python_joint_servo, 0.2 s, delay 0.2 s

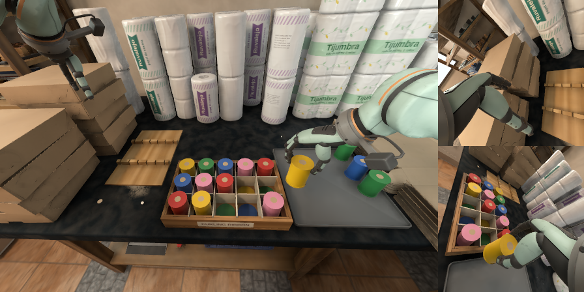R joints 95 68 -61 115 115 -73 33, 488 -87 160, -1 -1 -100, 52 85 -1, 41, tips 13 13 105, 17 67 105, 3 66 105. L joints 151 93 -118 96 -140 121 -141, 504 452 303, 0 0 -100, -50 -86 0, 81, tips 12 10 103, 18 -89 104, 3 -90 105. Torso joints 174. Base. Head 14 29. Camera 196 23 448, 73 21 -65, 24 -97 -5
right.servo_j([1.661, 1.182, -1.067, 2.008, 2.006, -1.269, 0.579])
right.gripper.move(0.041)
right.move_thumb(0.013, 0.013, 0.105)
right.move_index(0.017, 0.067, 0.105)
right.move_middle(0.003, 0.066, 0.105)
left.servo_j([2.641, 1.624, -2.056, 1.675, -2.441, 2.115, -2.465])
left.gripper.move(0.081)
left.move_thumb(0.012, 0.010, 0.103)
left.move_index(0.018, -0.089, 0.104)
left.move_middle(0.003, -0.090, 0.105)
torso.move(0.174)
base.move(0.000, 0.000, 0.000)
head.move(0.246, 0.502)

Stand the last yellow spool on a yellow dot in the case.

right.servo_j([1.795, 0.898, -1.162, 1.927, 1.839, -1.285, 0.867])
right.gripper.move(0.026)
right.move_thumb(0.014, 0.025, 0.102)
right.move_index(0.017, 0.058, 0.104)
right.move_middle(0.003, 0.063, 0.104)
left.servo_j([2.641, 1.625, -2.056, 1.675, -2.441, 2.115, -2.466])
left.move_thumb(0.012, 0.010, 0.104)
left.move_index(0.018, -0.089, 0.105)
